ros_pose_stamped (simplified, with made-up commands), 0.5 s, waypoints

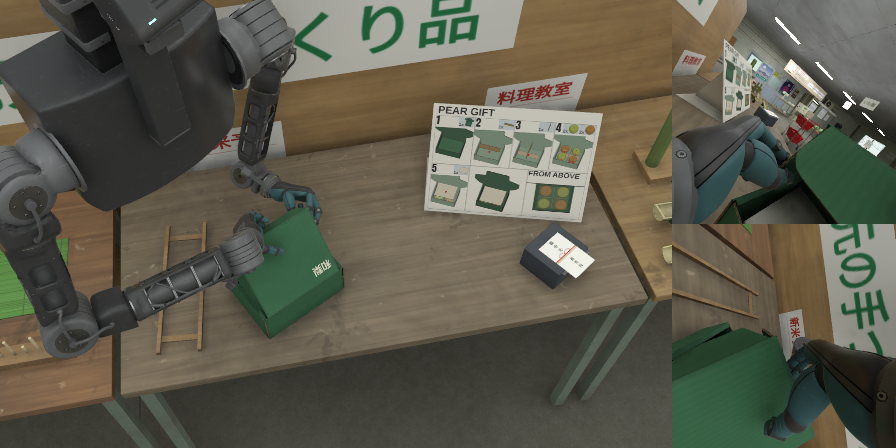R 96 148 1012, 10 61 -78, -99 9 -6, 70, tips 15 5 125, 20 91 125, 4 89 125, -12 86 122. L 92 271 944, 87 -41 -28, -46 -88 -14, 0, tips 14 -38 125, 24 -54 127, 6 -51 124, -10 -43 56. Base. Camera 890 -323 2349, -44 37 -82, 69 73 -4
right_pose: {position: {x: 0.0956, y: 0.1477, z: 1.0121}, orientation: {x: -0.644, y: 0.690, z: 0.202, w: 0.261}}
right_gripper: {position: 0.0698}
right_thumb: {thumb_x: 0.0153, thumb_y: 0.0053, thumb_z: 0.1248}
right_index: {index_x: 0.0201, index_y: 0.0909, index_z: 0.1253}
right_middle: {middle_x: 0.0041, middle_y: 0.0893, middle_z: 0.1254}
right_ring: {ring_x: -0.0122, ring_y: 0.0862, ring_z: 0.1219}
left_pose: {position: {x: 0.0919, y: 0.2708, z: 0.9443}, orientation: {x: 0.765, y: -0.232, z: 0.595, w: 0.086}}
left_gripper: {position: 0.0000}
left_thumb: {thumb_x: 0.0139, thumb_y: -0.0382, thumb_z: 0.1250}
left_index: {index_x: 0.0238, index_y: -0.0544, index_z: 0.1267}
left_middle: {middle_x: 0.0056, middle_y: -0.0515, middle_z: 0.1235}
left_ring: {ring_x: -0.0102, ring_y: -0.0433, ring_z: 0.0557}
base: {forward: 0.0000, left: 0.0000, turn_left: 0.000}

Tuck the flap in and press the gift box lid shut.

right_pose: {position: {x: 0.0954, y: 0.1479, z: 1.0069}, orientation: {x: -0.643, y: 0.693, z: 0.209, w: 0.252}}
right_gripper: {position: 0.0610}
right_thumb: {thumb_x: 0.0154, thumb_y: 0.0114, thumb_z: 0.1248}
right_index: {index_x: 0.0208, index_y: 0.0842, index_z: 0.1255}
right_middle: {middle_x: 0.0041, middle_y: 0.0869, middle_z: 0.1254}
right_ring: {ring_x: -0.0122, ring_y: 0.0834, ring_z: 0.1219}
left_pose: {position: {x: 0.0916, y: 0.2697, z: 0.9439}, orientation: {x: 0.766, y: -0.237, z: 0.591, w: 0.089}}
left_thumb: {thumb_x: 0.0159, thumb_y: -0.0571, thumb_z: 0.1181}
left_index: {index_x: 0.0216, index_y: -0.0439, index_z: 0.1221}
left_middle: {middle_x: 0.0055, middle_y: -0.0496, middle_z: 0.1228}
left_ring: {ring_x: -0.0102, ring_y: -0.0433, ring_z: 0.0556}
base: {forward: 0.0001, left: 0.0001, turn_left: 0.000}
